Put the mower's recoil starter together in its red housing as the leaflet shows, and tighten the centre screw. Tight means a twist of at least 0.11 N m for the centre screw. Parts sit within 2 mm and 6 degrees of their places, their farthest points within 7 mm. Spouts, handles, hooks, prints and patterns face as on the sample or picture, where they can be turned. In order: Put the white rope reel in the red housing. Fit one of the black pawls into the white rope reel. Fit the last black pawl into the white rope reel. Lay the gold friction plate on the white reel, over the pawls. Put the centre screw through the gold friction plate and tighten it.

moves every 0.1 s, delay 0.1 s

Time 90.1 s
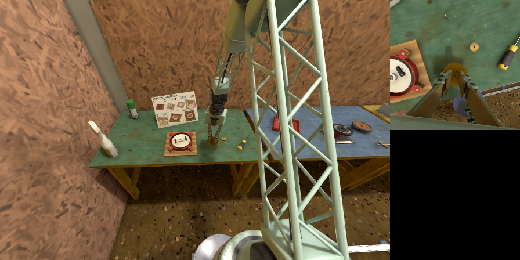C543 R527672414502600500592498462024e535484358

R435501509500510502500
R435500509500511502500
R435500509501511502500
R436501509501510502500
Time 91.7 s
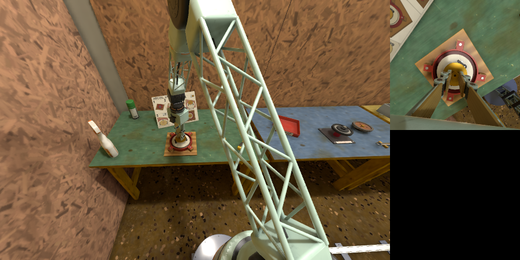C543 R473676421500600500577500436024e502495359

R500500500
R500501500
R500503500
R499504500
R499505500
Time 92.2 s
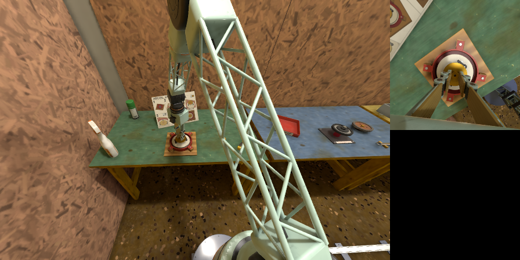C543 R473677421500600500577500436024e502496359

R500505500
R500504500
R500502500
hold
hold
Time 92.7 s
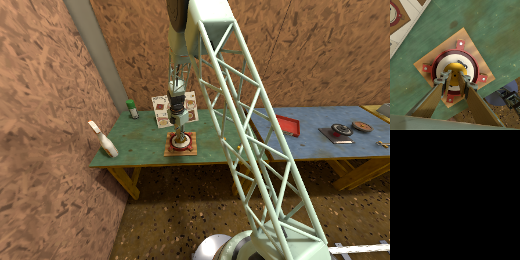C543 R473678421500600500577500436024e501497360

R500502500500500500510
R500502500500500500508
hold
hold
hold
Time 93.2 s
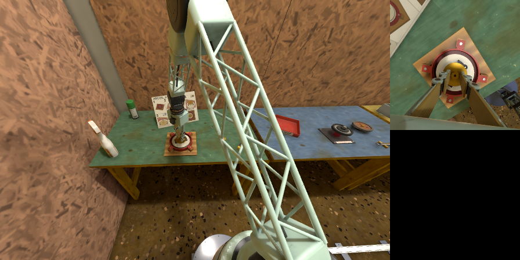C543 R473679421500600500577500436032e501497360

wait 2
R501496501
R503491502500502500500
R510487507500507500500
R518487514500513500503
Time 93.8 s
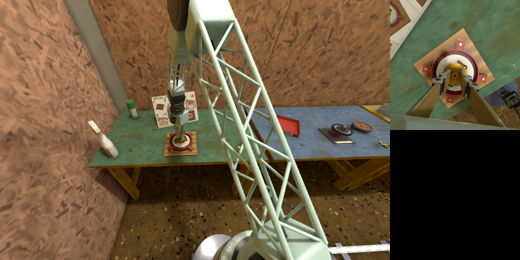C543 R474676422500600500575500434032e503495359

R529489524500521500500
R538492531500528500500
R544496535500532500500
R546499537500534500500
